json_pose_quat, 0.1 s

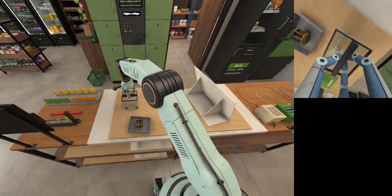R 575 304 1018, 1 0 -100, 100 1 1, 15, tips 0 -11 148, 13 13 147, -13 13 148. Base. Head -4 48. Camera 48 205 1559, 67 -4 -74, -7 -100 0
{"arm": {"position": [0.575, 0.304, 1.018], "rotation": [0.003, 0.702, 0.712, 0.001], "gripper": 0.015, "thumb": [0.000, -0.011, 0.148], "index": [0.013, 0.013, 0.147], "middle": [-0.013, 0.013, 0.148]}, "base": [0.000, 0.000, 0.000], "head": [-0.067, 0.833]}

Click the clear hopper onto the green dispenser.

{"arm": {"position": [0.575, 0.304, 1.040], "rotation": [0.005, 0.703, 0.712, 0.002], "gripper": 0.001, "thumb": [0.000, 0.012, 0.134], "index": [0.002, -0.002, 0.140], "middle": [-0.003, -0.002, 0.140]}}
